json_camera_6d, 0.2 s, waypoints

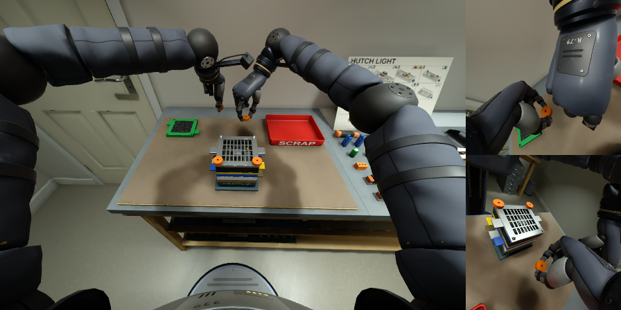R 46 -135 540, -1 67 74, -85 38 -36, 9, tips 15 30 124, 16 65 125, 7 45 62, -10 43 56, -22 42 51. L -47 -178 554, 0 67 74, -6 74 -67, 10, tips 15 -29 124, 16 -63 125, 7 -45 63, -10 -43 57, -22 -42 51. Base. Head 0 48. Camera 466, 0 -67 -74
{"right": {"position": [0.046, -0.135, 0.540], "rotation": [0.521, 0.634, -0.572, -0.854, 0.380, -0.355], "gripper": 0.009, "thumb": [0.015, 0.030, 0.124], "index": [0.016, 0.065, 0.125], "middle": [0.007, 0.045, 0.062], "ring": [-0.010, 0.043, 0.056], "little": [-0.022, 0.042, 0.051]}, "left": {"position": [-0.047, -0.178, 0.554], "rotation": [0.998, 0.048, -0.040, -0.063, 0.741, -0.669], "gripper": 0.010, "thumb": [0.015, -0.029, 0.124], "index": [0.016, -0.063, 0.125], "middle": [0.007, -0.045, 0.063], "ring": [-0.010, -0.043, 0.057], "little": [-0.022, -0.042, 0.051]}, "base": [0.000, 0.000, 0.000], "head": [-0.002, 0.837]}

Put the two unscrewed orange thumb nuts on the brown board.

{"right": {"position": [0.046, -0.116, 0.576], "rotation": [0.319, 0.706, -0.632, -0.948, 0.233, -0.218], "gripper": 0.000, "thumb": [0.016, 0.043, 0.121], "index": [0.017, 0.054, 0.122], "middle": [0.007, 0.045, 0.062], "ring": [-0.010, 0.044, 0.056], "little": [-0.021, 0.041, 0.052]}, "left": {"position": [-0.047, -0.188, 0.604], "rotation": [0.933, 0.270, -0.238, -0.359, 0.694, -0.623], "gripper": 0.000, "thumb": [0.017, -0.043, 0.120], "index": [0.018, -0.049, 0.121], "middle": [0.007, -0.045, 0.063], "ring": [-0.010, -0.043, 0.056], "little": [-0.021, -0.042, 0.052]}, "base": [0.000, 0.000, 0.000], "head": [-0.003, 0.837]}
